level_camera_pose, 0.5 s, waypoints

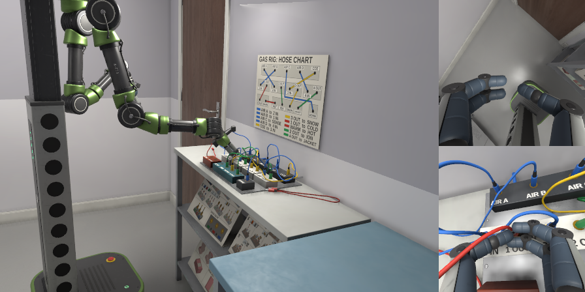R 88 430 1571, 59 72 35, 39 13 -91, 0, tips 0 -6 127, 12 9 130, -12 -2 127. L -499 276 1943, -9 94 33, 86 24 -44, 16, tips 0 17 130, 12 -16 131, -12 -16 130. Base. Camera 1334, 1 24 97, 100 -3 0
R522607643559572535539513409000t500500500i500500500m500500500 L375569736491594533586524456016t500500500i500500500m500500500 B500500500

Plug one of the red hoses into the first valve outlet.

R522609642559573535539512409000t500516488i500485491m500493495 L376569736491594533586524456016i500501500m500501500
